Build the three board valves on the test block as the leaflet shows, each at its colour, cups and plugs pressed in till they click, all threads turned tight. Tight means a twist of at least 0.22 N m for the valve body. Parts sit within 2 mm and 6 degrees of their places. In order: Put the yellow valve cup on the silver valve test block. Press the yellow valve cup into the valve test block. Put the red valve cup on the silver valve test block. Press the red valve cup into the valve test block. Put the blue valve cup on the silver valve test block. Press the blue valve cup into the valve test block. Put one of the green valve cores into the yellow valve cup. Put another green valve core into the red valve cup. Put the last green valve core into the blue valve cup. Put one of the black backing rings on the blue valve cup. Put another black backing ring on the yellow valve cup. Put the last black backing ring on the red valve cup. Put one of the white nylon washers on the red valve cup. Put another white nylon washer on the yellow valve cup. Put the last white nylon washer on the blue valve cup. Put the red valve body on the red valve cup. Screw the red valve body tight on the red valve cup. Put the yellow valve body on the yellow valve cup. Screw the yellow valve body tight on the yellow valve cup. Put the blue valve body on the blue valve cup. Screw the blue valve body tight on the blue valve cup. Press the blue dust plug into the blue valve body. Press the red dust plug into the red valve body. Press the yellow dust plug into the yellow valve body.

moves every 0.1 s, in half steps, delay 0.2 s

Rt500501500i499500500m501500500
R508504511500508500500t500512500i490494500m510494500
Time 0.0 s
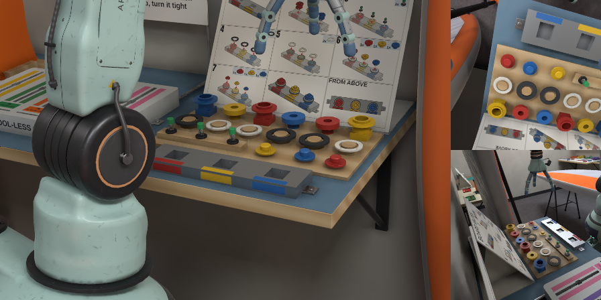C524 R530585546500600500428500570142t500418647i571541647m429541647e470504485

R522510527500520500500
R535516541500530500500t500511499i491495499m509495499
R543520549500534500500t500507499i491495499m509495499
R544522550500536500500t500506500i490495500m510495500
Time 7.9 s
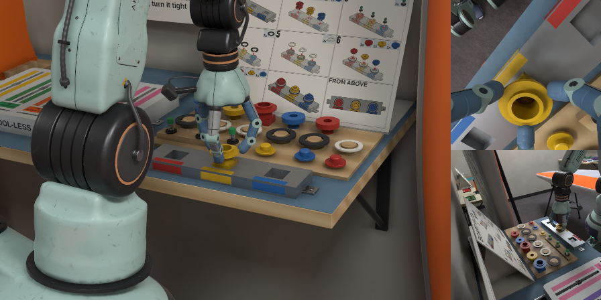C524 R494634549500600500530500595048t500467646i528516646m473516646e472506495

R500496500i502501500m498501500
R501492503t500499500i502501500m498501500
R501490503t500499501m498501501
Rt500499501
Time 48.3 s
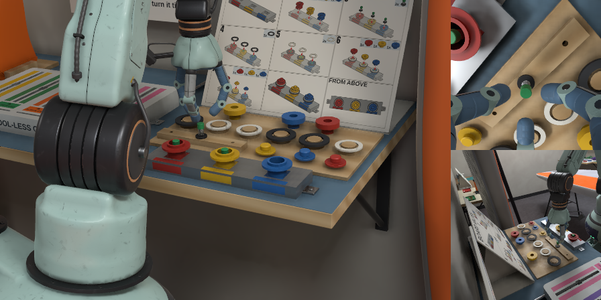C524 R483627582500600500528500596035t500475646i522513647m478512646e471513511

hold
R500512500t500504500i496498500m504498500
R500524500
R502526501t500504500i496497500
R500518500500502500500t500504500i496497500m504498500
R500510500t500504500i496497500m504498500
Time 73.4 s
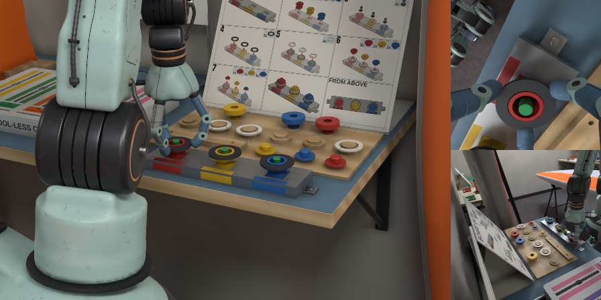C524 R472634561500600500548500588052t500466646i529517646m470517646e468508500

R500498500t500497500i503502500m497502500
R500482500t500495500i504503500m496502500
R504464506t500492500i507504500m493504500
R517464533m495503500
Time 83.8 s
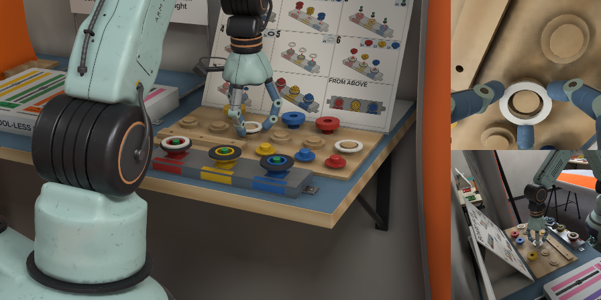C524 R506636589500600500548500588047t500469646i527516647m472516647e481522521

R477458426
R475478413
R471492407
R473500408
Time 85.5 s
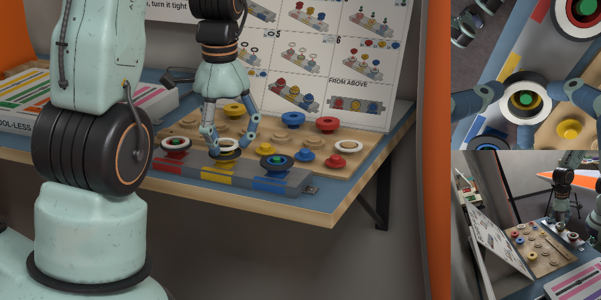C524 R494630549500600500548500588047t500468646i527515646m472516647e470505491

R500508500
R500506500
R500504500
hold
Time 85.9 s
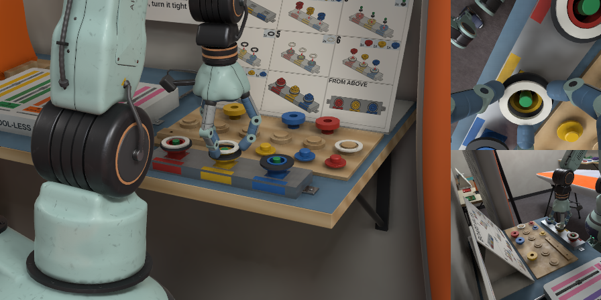C524 R494631549500600500548500588047t500468646i527515646m472516647e471506492

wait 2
Rt500502500i498499500m503499499
R500500500500498500500t500501500i499500500m501500500
Rt500498500i502501500m498501500
Rt500496500i504502500m496502500
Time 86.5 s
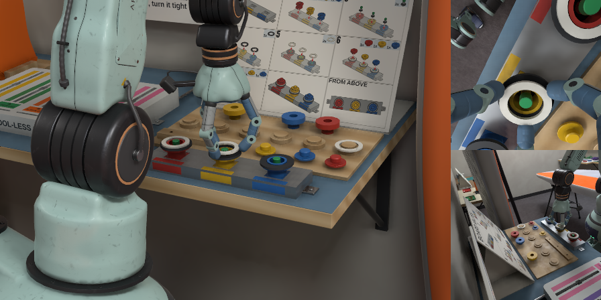C524 R494631549500600500548500588048t500468647i528515646m472516647e471506493

Rt500491500i508504500m492504500
hold
Rt500495500i504503500
Rm498501500
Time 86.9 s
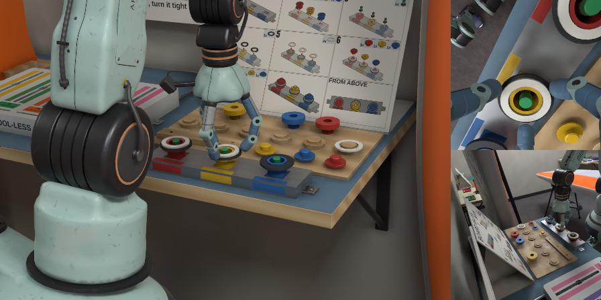C524 R494631549500600500547500588060t500462647i533518646m467519647e471506493

R502498501t500497500i503502500m498502500
R508482502
R520468506
R549472514i501501500
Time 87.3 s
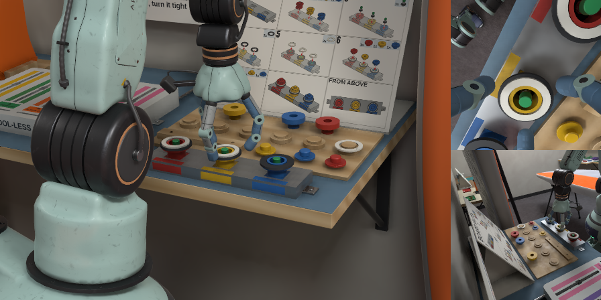C524 R496629549500600500547500588070t500457647i537521646m463521647e470505492

R580482523
R598492528
R602498530
R604500529
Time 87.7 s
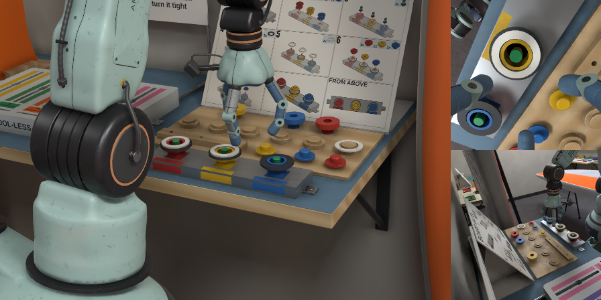C524 R513625554500600500547500588071t500457647i538522646m463522647e475507495

R604500529501502498500
R604502529
R600506529
R596518527
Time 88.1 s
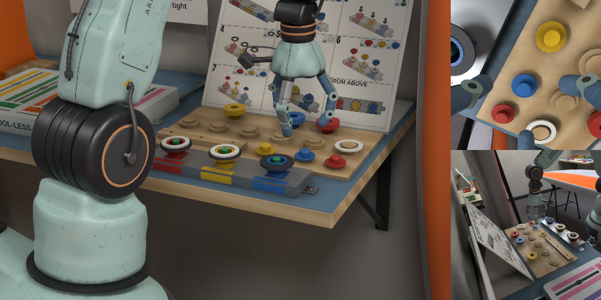C524 R536626560499600500548500588071t500457647i538522646m463522647e486514504

R584532525
R554540517
R526540506
R508526502
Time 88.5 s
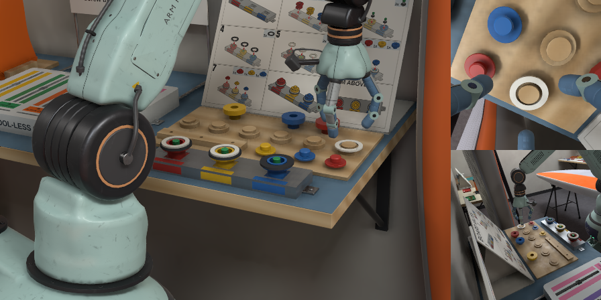C524 R550631564499600500548501588071t500457647i537522646m463522647e497523511

hold
hold
R500500500
R500502500t500505500i496498500m504497500
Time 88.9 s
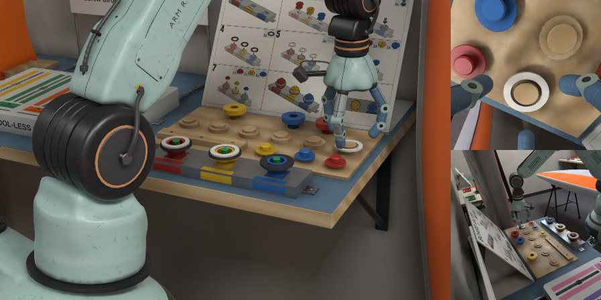C524 R551635565500600500548500588071t500457647i537522646m463522647e498525513

R500514500
R500524500t500505500i496498500m505497500
R500524500t500505500i496498500m505497500
R500518500t500505500i496498500m505497500
R500510500t500505500i496497500m505497500
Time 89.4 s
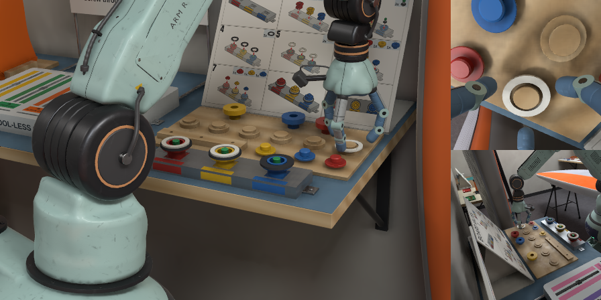C524 R551638565500600500548500588061t500462647i534520646m467519647e499526514

R500504500t500505500i496497500m505497500
Rt500505500i496497500m505497500
Rt500505500i496498500m505497500
Rt500502500i498499500m503498499
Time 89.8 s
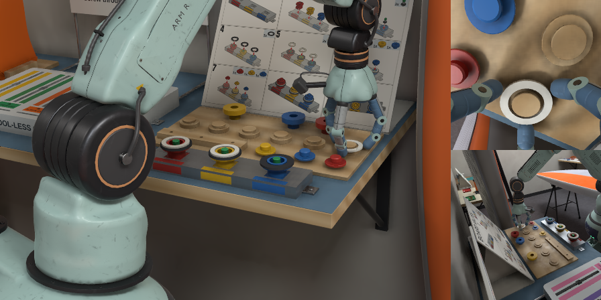C524 R551640565500600500548500588049t500468647i530517647m473516647e500527514

Rt500503499i495498499m505497498
Ri495497498
hold
hold
R500498500
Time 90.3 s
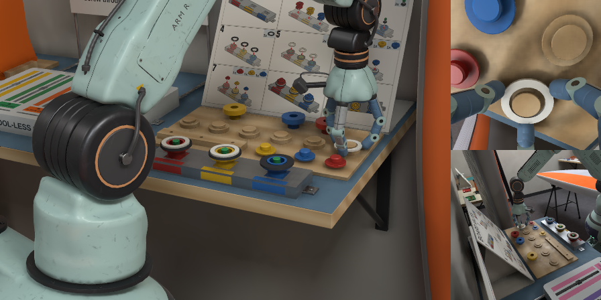C524 R551640565500600500548500588047t500469647i529517647m474515647e500527514

R498480499
R494460495
R474448480
R454450463
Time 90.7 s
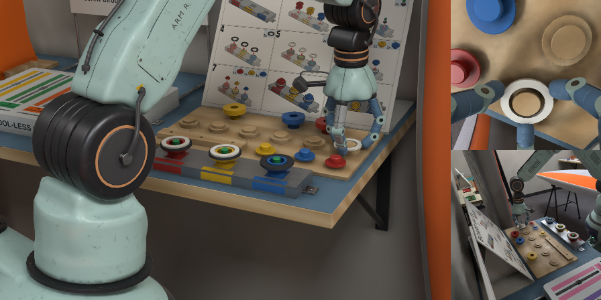C524 R551637564500600500548500588047t500469647i529516646m474515647e498525512

R436464449
R425482439
R420494437499502502500
R420498437
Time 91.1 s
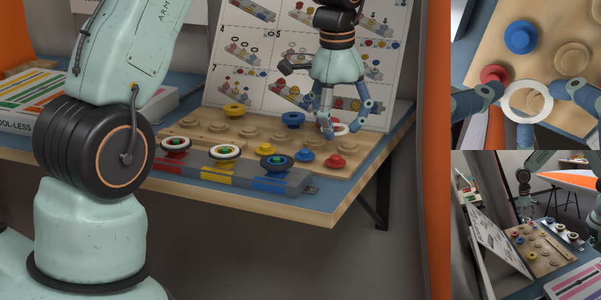C524 R540628556501600501548499588047t500469647i529516646m474515647e487514503

R421502439
R429504446
R446508457
R465512471i496497499m504499499
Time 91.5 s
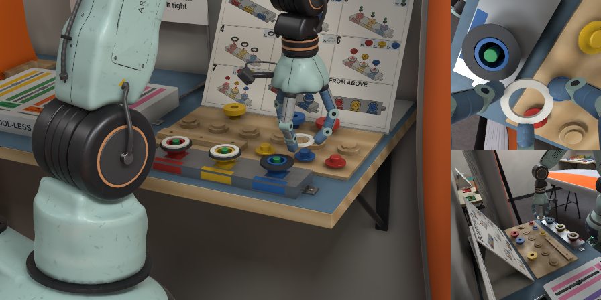C524 R521628541501600501549499587047t500469647i529516646m474515647e477507493

R482508486
hold
hold
hold
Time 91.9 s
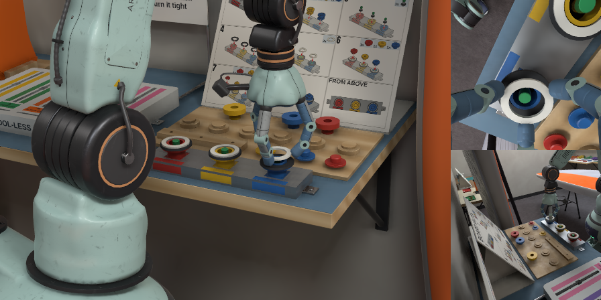C524 R517630537500600500549500587047t500469647i529516646m474515647e474506490

hold
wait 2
R501504498
R504508497
R504508497
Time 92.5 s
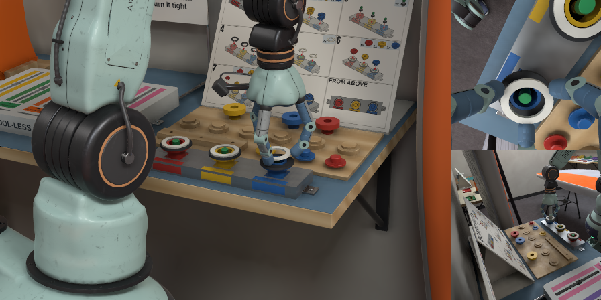C524 R517630537500600500549500587047t500469647i529516646m474515647e475506491

R501506498
hold
R500502500
hold
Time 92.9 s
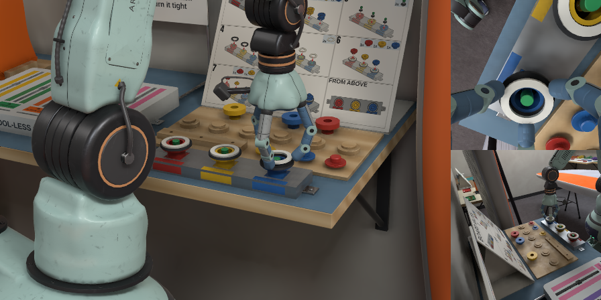C524 R517631537500600500549500587047t500469647i529516646m474515647e475506491

Ri496498499m503497499
hold
hold
Rt500502499i498499499m502499499
R500500500500498500500t500501500i500499500m500501500
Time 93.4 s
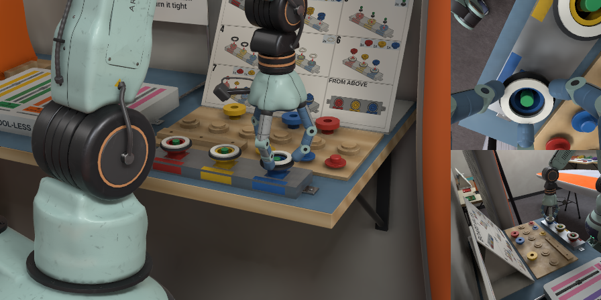C524 R517631537500600500549500587047t500469647i529516646m474514647e475506491

Rt500498500i502501500m498502500
Rt500495500i504502500m497502500
Rt500490500i508505500m490506500
Ri506504500m492505500
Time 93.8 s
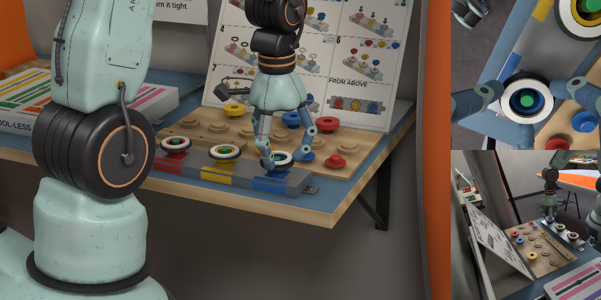C524 R517631537500600500548500588052t500466647i531517647m472516647e475506491

Rt500495500i502502500m494503500
hold
R500496500
R504482506
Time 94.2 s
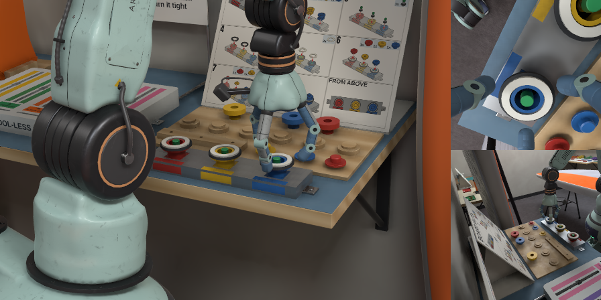C524 R517631537500600500548500588067t500459647i536520647m464520647e475506491

R509468518500504500500
R524472546500508500500
R539484574500510500500
R548494590500512500500
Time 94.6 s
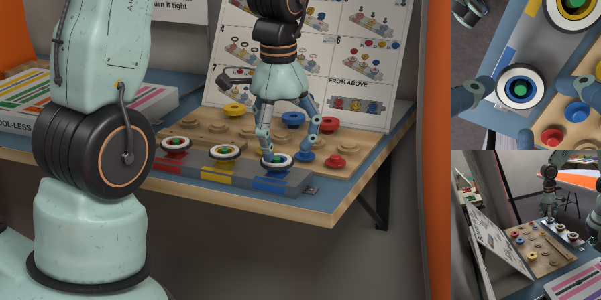C524 R519626541500600500551500586066t500459647i536520647m464520647e475506492

R553498594500512500500
R551498593500512500500
R550500591501512498500
R551502593501512498500
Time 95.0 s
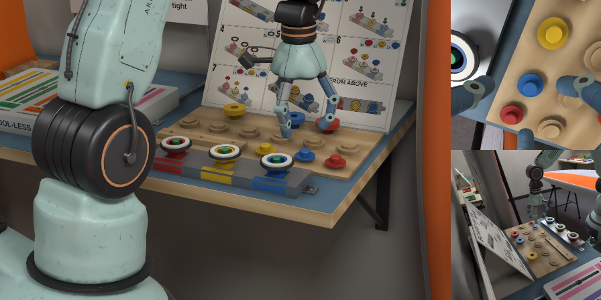C524 R530625561499600499558501581066t500459647i535520647m464520647e485514505

R549506593503512499500
R548516587503512499500
R542530576503512499500
R529540553501510498500
